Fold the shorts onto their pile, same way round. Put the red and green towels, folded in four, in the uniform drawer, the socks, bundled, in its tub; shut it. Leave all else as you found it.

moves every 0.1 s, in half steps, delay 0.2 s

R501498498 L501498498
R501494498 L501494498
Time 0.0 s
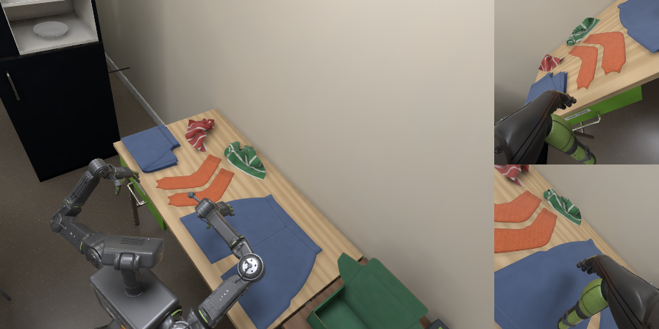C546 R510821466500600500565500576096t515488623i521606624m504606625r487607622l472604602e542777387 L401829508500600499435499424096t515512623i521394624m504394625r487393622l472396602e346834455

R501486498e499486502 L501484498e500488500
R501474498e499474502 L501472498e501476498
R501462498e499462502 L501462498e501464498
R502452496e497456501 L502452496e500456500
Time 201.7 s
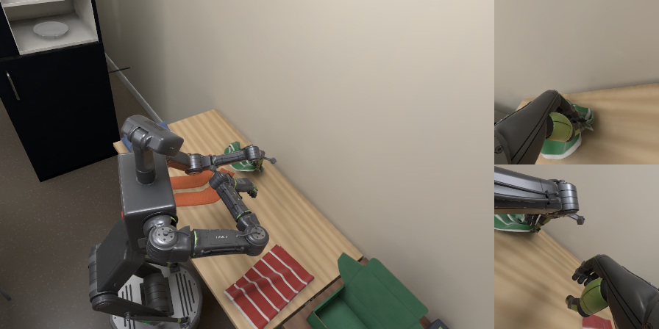C546 R538802489526597503581477553031t515524624i521570625m504570625r487570622l473573610e541762406 L560828562506600505466507406000t516460625i522450626m504453625r487453622l472451609e475803529

hold
hold
hold
R500496496502498501500t500494500i500506500m500506500r500506500l500506500 L496482500501502498500
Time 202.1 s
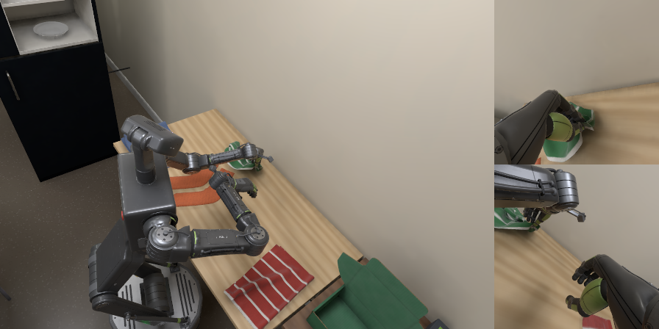C546 R538802489526597503581477553031t515524624i521570625m504570625r487570622l473573610e541762406 L558825562508599507463509407000t516460625i522450626m504453625r487453622l472451609e472804531

R501496494505498504500t500490500i500511500m500511500r500511500l500510500 L491468505502506496500
R502494490507496508500 L487454509504508497500
R505494489508496511500t500494500 L485442513505510498500
R507492490508496511500 L485434513506512496500
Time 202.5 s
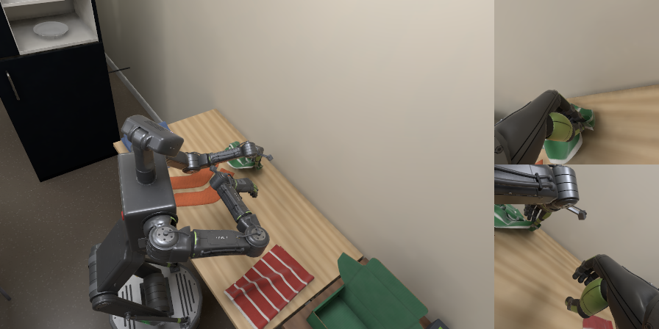C546 R539801489524597505581477554041t515519624i521575625m504575625r487575622l472578610e541762404 L558822563509599507461510408000t516460625i522450626m504453625r487453622l472451609e472804532

R507492490508494511500 L484436510504512495500e493482530
R508494488509494509500 L483436512504510497500
R506492487509496509500 L483434512505510498500
R505492489508496511500 L484434510506510496500
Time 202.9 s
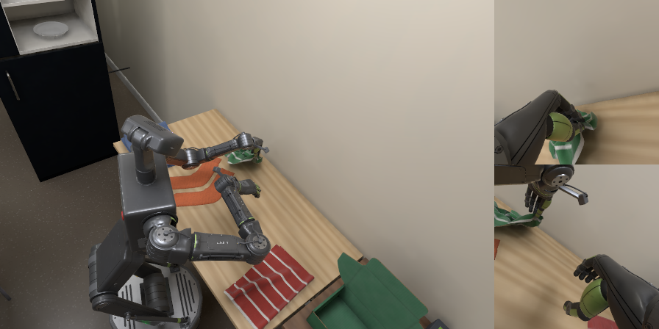C546 R540800487516598511581480556052t515514624i521580625m504581625r487581622l473582610e542763397 L555809566512599510454514412000t516460625i522450626m504452625r487453622l472451609e470801537

R507492490510494511500 L485434508504512495500
R508492488510494511500 L485436508504512497500
R508492488509496509500 L485436508505510498500
R507492490509494509500 L485434508506510496500
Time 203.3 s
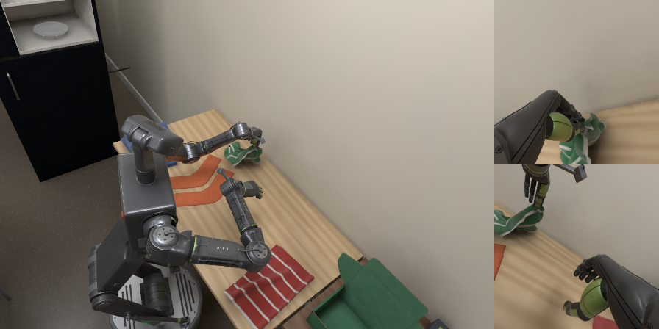C546 R541799486508598518580483557052t515513624i521580625m504581625r487581622l473582610e543764390 L552796569515598512447519417000t515460625i522450626m504452625r487453622l472451609e469797542

R507492490508494511500 L486434507504512495500
R507490490508496511500 L484434506504512495500
R507490490510496511500 L485434504506510496500
R507492490510496511500 L485434504508510497500
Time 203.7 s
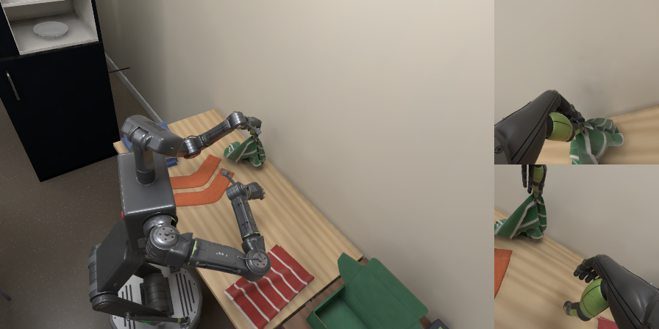C546 R543798484500597525579485560052t515513624i521580625m504581625r487581622l473582610e542765383 L549782571519597514441523422000t515460625i522450626m504452625r487453622l472451609e469792547

R508492488509496509500 L486434502508512497500
R510490489507496508500 L486434502508512497500
R509490491507496508500 L484434501508512497500
R507492490506496510500 L484434501509510495500
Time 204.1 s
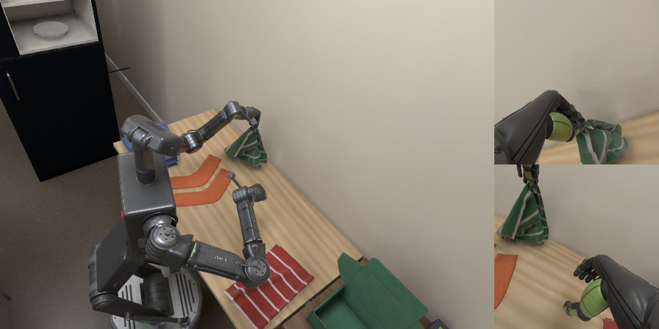C546 R544796483491595531578487561052t515513624i521580625m504581625r487581622l473582610e541766377 L546768573523596518436528429000t515460625i522450626m504452625r487453622l472451609e470786550

R507490490506496510500 L482434500507510494500e500466518
R509490491509496509500 L481436498506510496500
R509490491509496509500 L481436498508510497500
R507490490506496510500 L482434496509512495500
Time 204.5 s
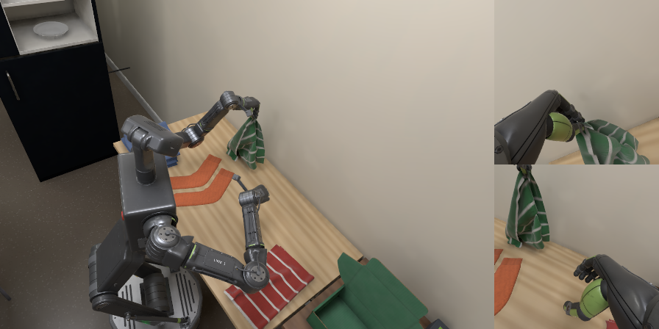C546 R546794482484592536577489563052t515513624i521580625m504581625r487581622l473582610e540766373 L543754574527594521431534436000t515460625i522450626m504452625r487453622l472451609e471779554

R506490492506496510500e498494486 L482434496509512495500
R509490491509496509500e497494483 L480436495508512497500
R511490492509496509500 L478436494508512497500
R508488493508496511500 L479436492509510495500
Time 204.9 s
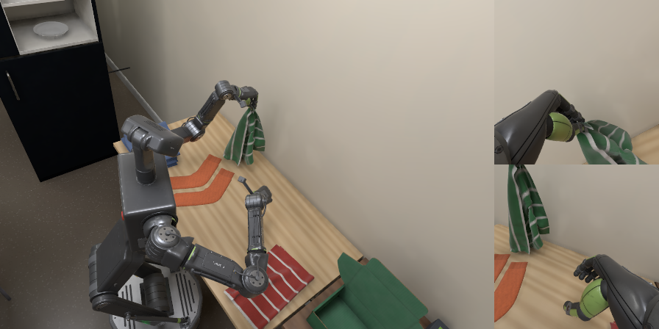C546 R548792480476588540575491565052t515513624i521580625m504581625r487581622l473582610e539766369 L540740574531592525427540445000t515461625i522450625m504452625r487453622l472451609e472771557

R508488493508496511500 L481436489509510495500
R508490493508496511500 L481436484508512497500
R508490493508496511500 L480438482508510497500
R507490494507496512500 L480440473508508497500
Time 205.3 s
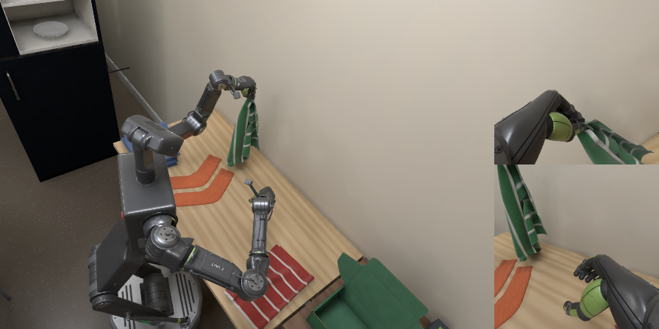C546 R550790479468584545574493567052t515513624i521580625m504581625r487581622l473582610e539765366 L536726573536589527424545454000t515461625i522450625m504452625r487453622l472451609e473763558

R507490494507496512500 L481444465507506499500e503454504
R507490494506496510500 L485446457505506498500e494450508
R506490496506498510500e499504502 L484450455503506499500e487448509
R505490498506498511500 L485454451504506500500e485446508
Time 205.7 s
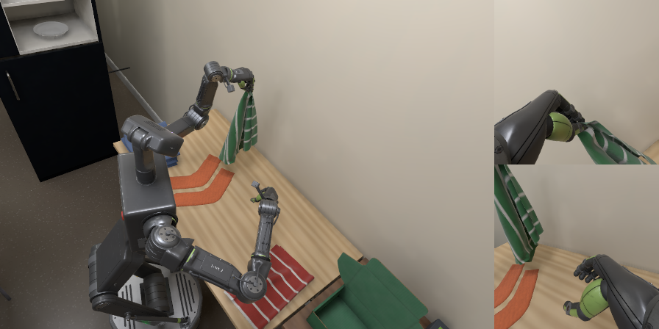C546 R551788479459578548572495569052t515513624i521580625m504581625r487581622l473582610e538766364 L532713568539587530422549461000t515461625i522450625m504452625r487453622l472451609e475753559

R505490498506496510500 L486458449505506498500e483450508
R506490496506496510500 L488460446504506497500e485450504
R505490498506498510500 L488460446503506499500e486450502
R504494497505498509500 L490470456503504499500e489460499
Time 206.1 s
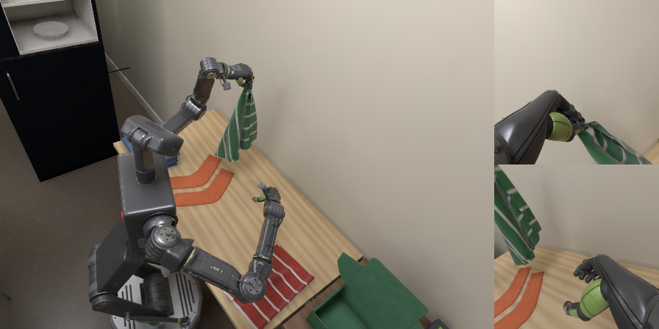C546 R553786479452572550571498571052t515513624i521580625m504581625r487581622l473582610e538768365 L530704558541586532420550466000t515461625i522451625m504452625r487453622l472451609e472741561

R501494498 L491478467503504499500e491474500
L495488482e494484499
hold
hold
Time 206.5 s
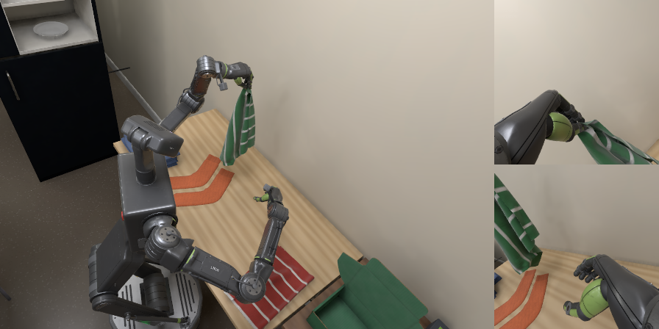C546 R554784478447567552570500572052t515513624i521580625m504581625r487581622l473582610e538769365 L528697549542585532420551470000t515461625i522451625m504452625r487453622l472451609e469732561

hold
hold
hold
hold
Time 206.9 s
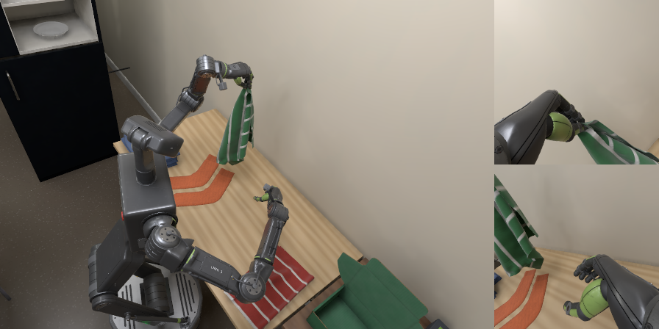C546 R554784479447567552570500572052t515513624i521580625m504581625r487581622l473582610e538769365 L528697548542585532419551470000t515461625i522451625m504452625r487453622l472451609e468731561

R496498498
hold
hold
hold
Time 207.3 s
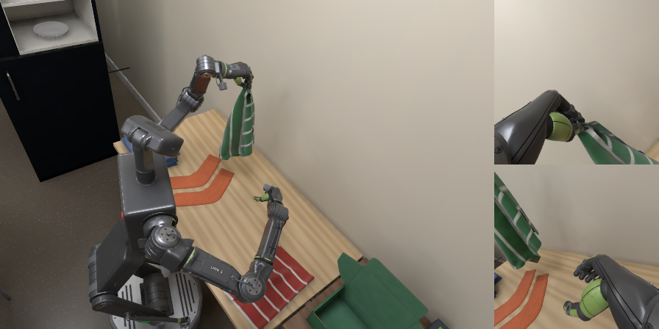C546 R554784479447567552570500572052t515513624i521580625m504581625r487581622l473582610e538769365 L528697548542585532419551471000t515461625i522451625m504452625r487453622l472451609e468731561

hold
hold
hold
hold
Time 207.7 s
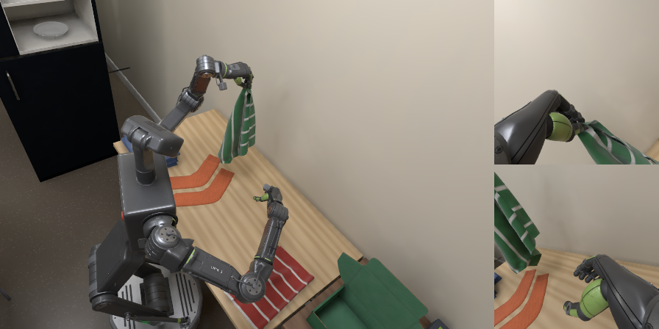C546 R554784479447567552570500572052t515513624i521580625m504581625r487581622l473582610e538769365 L528697548542585532419551471000t515461625i522451625m504452625r487453622l472451609e468731561

hold
hold
hold
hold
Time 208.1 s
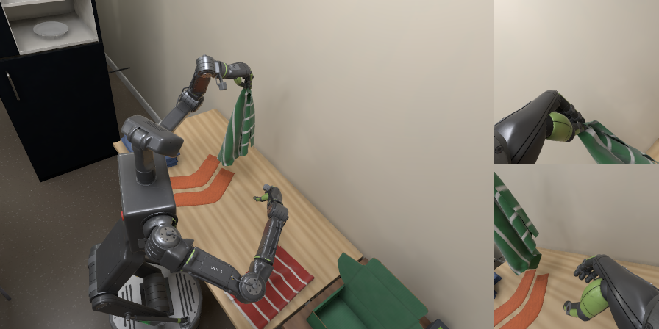C546 R554784479447567552570500572052t515513624i521580625m504581625r487581622l473582610e538769365 L528697548542585532419551470000t515461625i522451625m504452625r487453622l472451609e468731561

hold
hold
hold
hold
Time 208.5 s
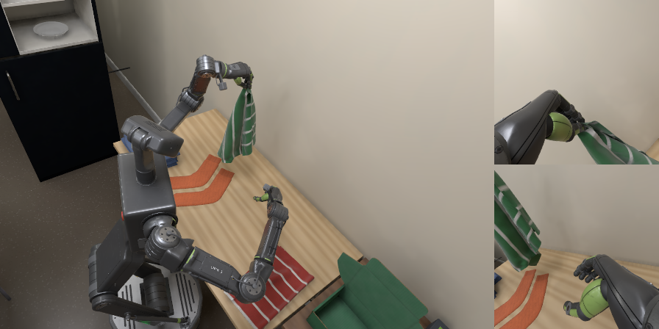C546 R554784479447567552570500572052t515513624i521580625m504581625r487581622l473582610e538769365 L528697548542585532419551470000t515461625i522451625m504452625r487453622l472451609e468731561

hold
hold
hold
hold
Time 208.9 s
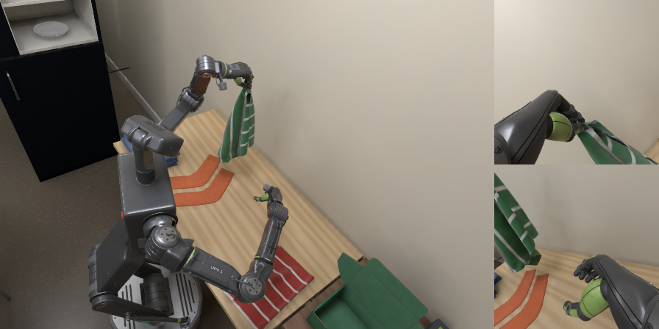C546 R554784479447567552570500572052t515513624i521580625m504581625r487581622l473582610e538769365 L528697548542585532419551471000t515461625i522451625m504452625r487453622l472451609e468731561

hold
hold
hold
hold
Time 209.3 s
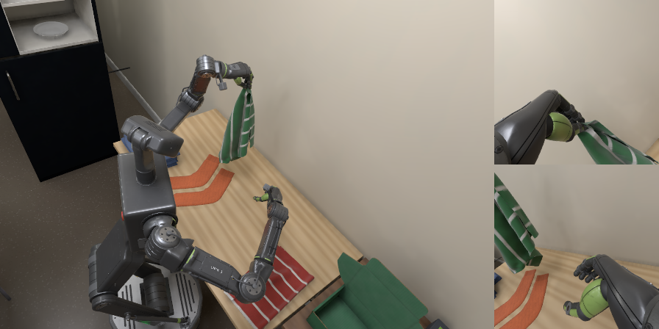C546 R554784479447567552570500572052t515513624i521580625m504581625r487581622l473582610e538769365 L528697548542585532419551471000t515461625i522451625m504452625r487453622l472451609e468731561

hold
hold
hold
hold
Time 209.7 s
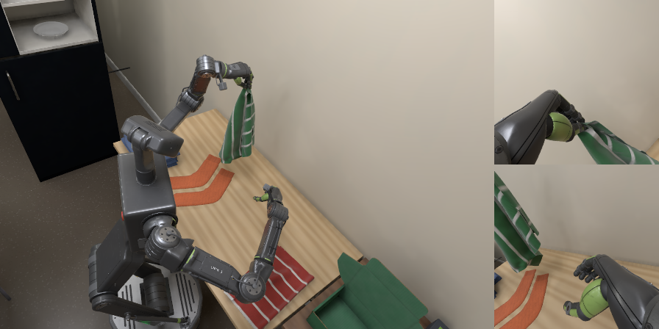C546 R554784479447567552570500572052t515513624i521580625m504581625r487581622l473582610e538769365 L528697548542585532419551471000t515461625i522451625m504452625r487453622l472451609e468731561

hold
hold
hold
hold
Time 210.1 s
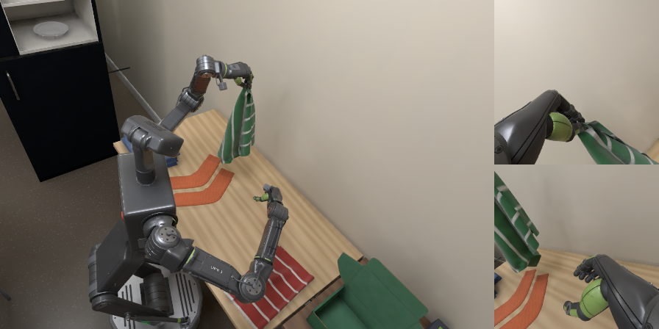C546 R554784479447567552570500572052t515513624i521580625m504581625r487581622l473582610e538769365 L528697548542585532419551471000t515461625i522451625m504452625r487453622l472451609e468731561

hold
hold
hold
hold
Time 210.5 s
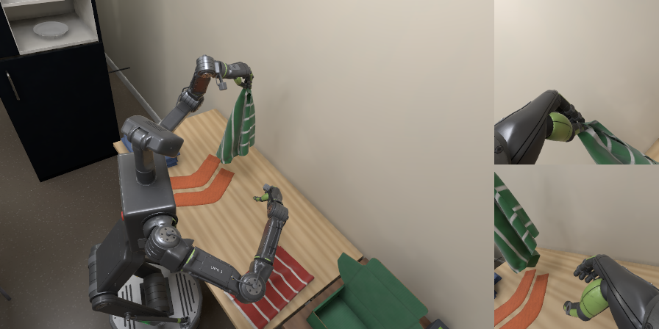C546 R554784479447567552570500572052t515513624i521580625m504581625r487581622l473582610e538769365 L528697548542585532419551471000t515461625i522451625m504452625r487453622l472451609e468731561

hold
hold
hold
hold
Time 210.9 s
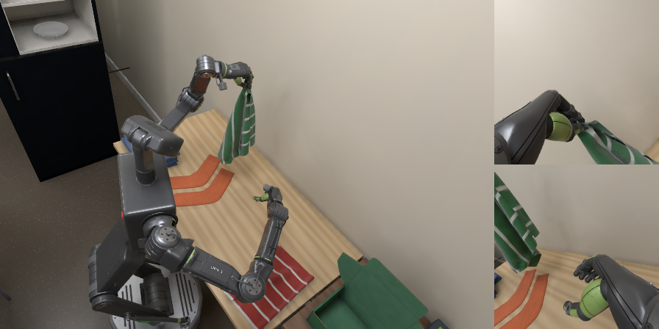C546 R554784479447567552570500572052t515513624i521580625m504581625r487581622l473582610e538769365 L528697548542585532419551471000t515461625i522451625m504452625r487453622l472451609e468731561

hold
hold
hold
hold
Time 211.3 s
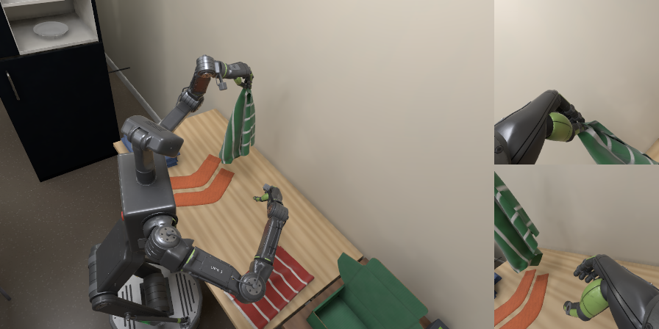C546 R554784479447567552570500572052t515513624i521580625m504581625r487581622l473582610e538769365 L528697548542585532419551471000t515461625i522451625m504452625r487453622l472451609e468731561

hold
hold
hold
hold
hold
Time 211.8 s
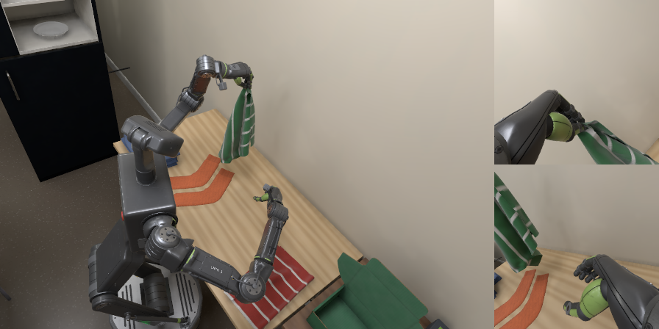C546 R554784479447567552570500572052t515513624i521580625m504581625r487581622l473582610e538769365 L528697548542585532419551471000t515461625i522451625m504452625r487453622l472451609e468731561

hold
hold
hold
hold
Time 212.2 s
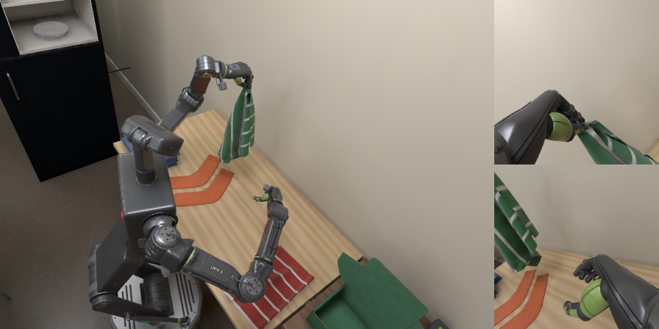C546 R554784479447567552570500572052t515513624i521580625m504581625r487581622l473582610e538769365 L528697548542585532419551471000t515461625i522451625m504452625r487453622l472451609e468731561

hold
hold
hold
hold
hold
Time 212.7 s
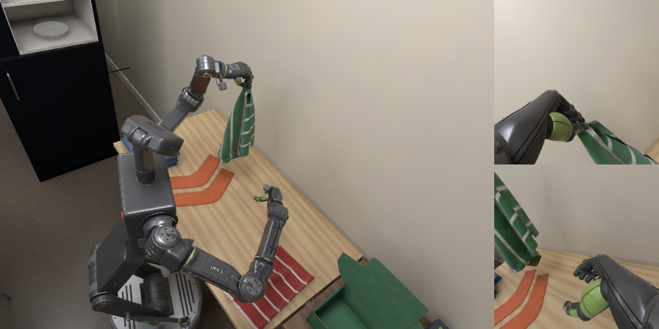C546 R554784479447567552570500572052t515513624i521580625m504581625r487581622l473582610e538769365 L528697548542585532419551471000t515461625i522451625m504452625r487453622l472451609e468731561

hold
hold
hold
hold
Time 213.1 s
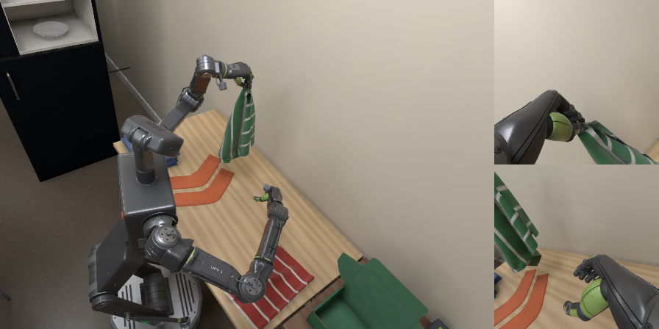C546 R554784479447567552570500572052t515513624i521580625m504581625r487581622l473582610e538769365 L528697548542585532419551471000t515461625i522451625m504452625r487453622l472451609e468731561

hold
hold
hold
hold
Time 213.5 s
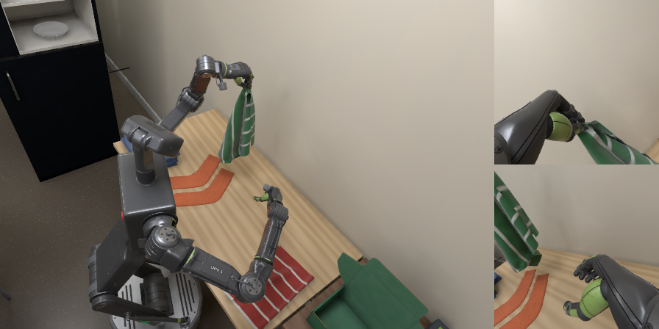C546 R554784479447567552570500572052t515513624i521580625m504581625r487581622l473582610e538769365 L528697548542585532419551471000t515461625i522451625m504452625r487453622l472451609e468731561

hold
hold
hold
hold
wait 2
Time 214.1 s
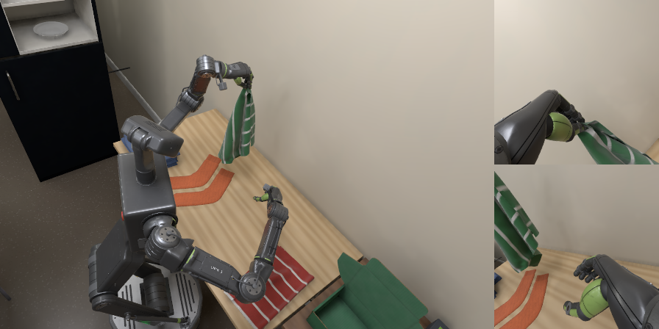C546 R554784479447567552570500572052t515513624i521580625m504581625r487581622l473582610e538769365 L528697548542585532419551471000t515461625i522451625m504452625r487453622l472451609e468731561

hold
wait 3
R496496494504500495500 L496494494500502500500
R495492491508500488500 L497492488500504500500e496490500
R497490488510500478500 L497488483501506498500e493488501
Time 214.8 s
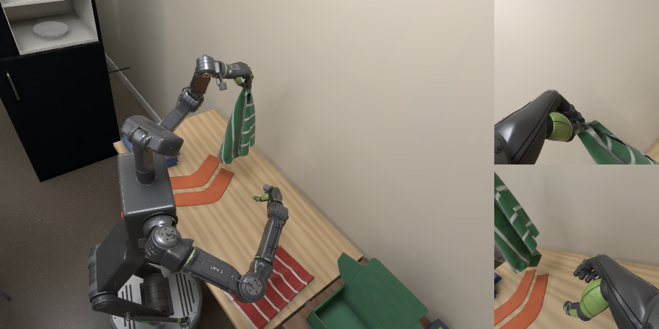C546 R554784479447567552570500572052t515513624i521580625m504581625r487581622l473582610e538769365 L528697548542585532419551471000t515461625i522451625m504452625r487453622l472451609e468731561

R496490485514500471500 L496486480501508498500e493488501
R493490486514500469500 L497486479501508498500e494486499
R493488486514500469500 L497486479501508498500e496488498
R493488486514500469500 L499488479501510498500e496490498
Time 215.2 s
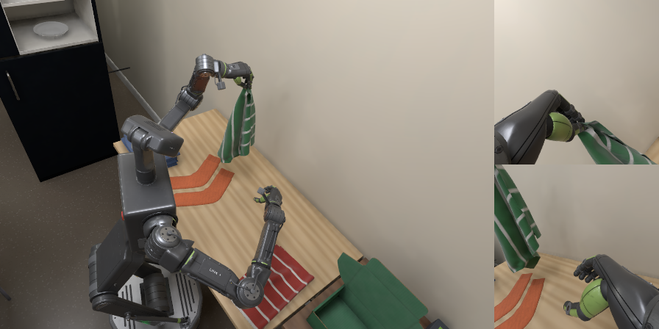C546 R554783477458570557569484571052t515513624i521580625m504581625r487581622l473582610e535770360 L528695545544584530419552474000t515461625i522451625m504452625r487453622l472451609e467729561

R493488488516500470500 L499488478500510500500e496488498
R493488488515500472500 L497488479500508500500e494488499
R493488488514500471500 L497486479501508498500e494488499
R490490489514500469500 L497488479501510498500e496490498
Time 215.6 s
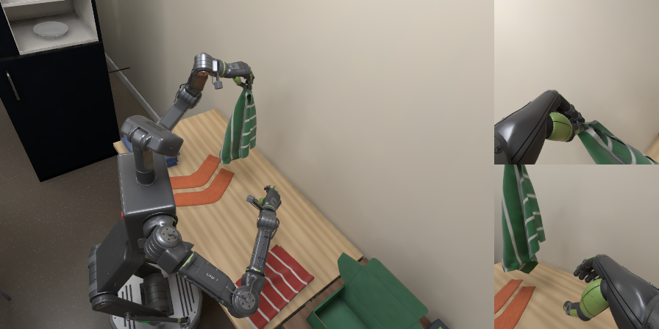C546 R553781474474571565562460567052t515513624i521580625m504581625r487581622l473582610e532772354 L528693541546584528417552480000t515461625i522451625m504452625r487453622l472451609e466726561

R490490489514500469500 L497488479501510498500e496490498
R492490489514500471500 L496488480501508498500e494488499
R491490491514500471500 L496488480501508498500e494488499
R491490491516500470500 L495488478500510500500e495488497
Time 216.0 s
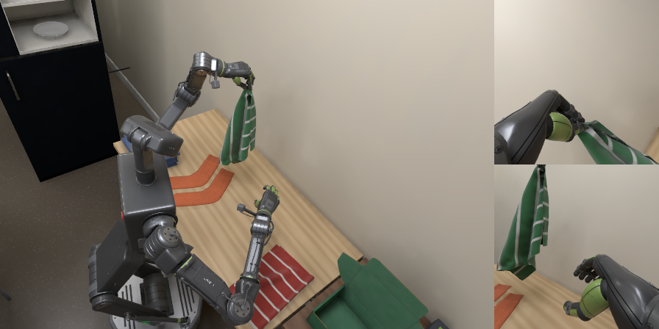C546 R553779472491567573551440562052t515513624i521580625m504581625r487581622l473582610e528775349 L528690536549584525417553485000t515461625i522451625m504452625r487453622l472451609e465724561

R491492491516500470500 L495488478500510500500e496492498
R490490493514500469500 L497488479501508498500e499492497
R490488493514500471500 L497488479501508498500e504494495
R490492493517498477500 L495490478501510498500
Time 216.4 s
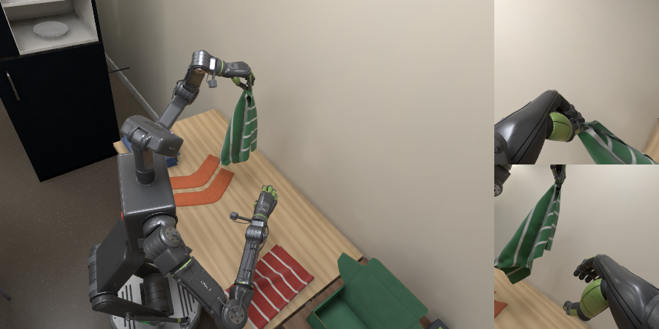C546 R552777471506559581535423554052t515513624i521580625m504581625r487581622l473582610e524780346 L528688532551583522416553491000t515461625i522451625m504452625r487453622l472451609e463721560

R492492494524494482500 L495490478501510498500
R494492495527492490500 L496490480501508498500
R494490495530490497500 L496488480500508500500
R494492495532488497500 L494488480500510500500
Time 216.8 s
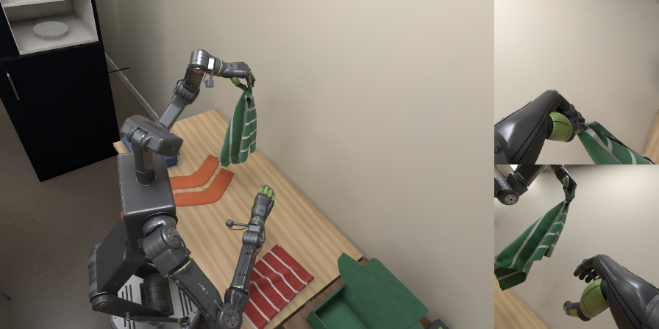C546 R551774470514545588519411542052t515513624i521580625m504581625r487581622l473582610e520784345 L528686527553583519416554497000t515461625i522450625m504452625r487453622l472451609e464720559

R494492495532488497500 L495490478501510498500
R493492497531488499500 L494490480501508498500
R493492497531488499500 L494490480500508500500
R493490497530488497500 L494490480500510500500
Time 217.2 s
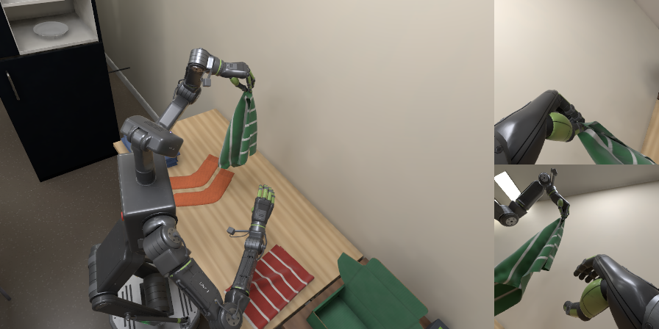C546 R550771469507523597514403521052t515513624i521580625m504581625r487581622l473582610e520785346 L527684523555582515416555503000t515461625i522451625m504452625r487453622l472451609e466719558

R492490498530488497500 L495490478501510498500
R491492500531488499500 L495490478501510498500
R493492501531488499500 L492490479499510497500
R493490501532488497500 L492492479499508497500
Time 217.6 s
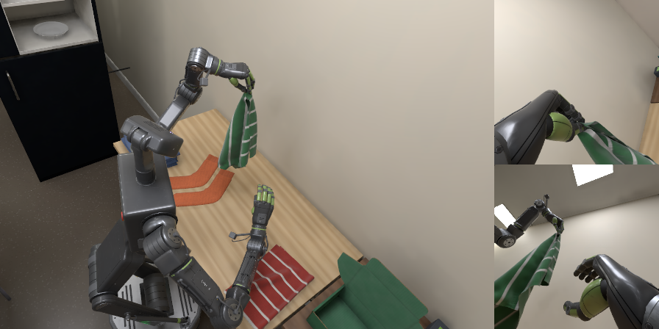C546 R548769468498499600512401499052t515513624i521580625m504581625r487581622l473582610e521790352 L527683518556582512417555509000t515461625i522451625m504452625r487453622l472451609e467718557

R490488502532488497500 L495492478500508500500
R490490502531488499500 L495490478500510500500
R490490502529488498500 L493490477501510498500
R492488503530488497500 L492492479501508498500
